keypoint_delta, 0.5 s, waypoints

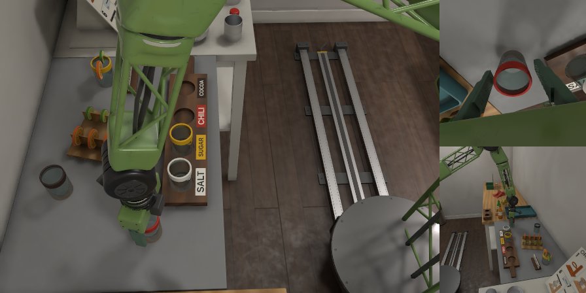R -147 836 362, 0 100 0, 22 0 98, 76. Base. Camera 881, 1 83 56, 100 -1 0

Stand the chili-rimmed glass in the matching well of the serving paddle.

R499502500508500529495500470 B500500500
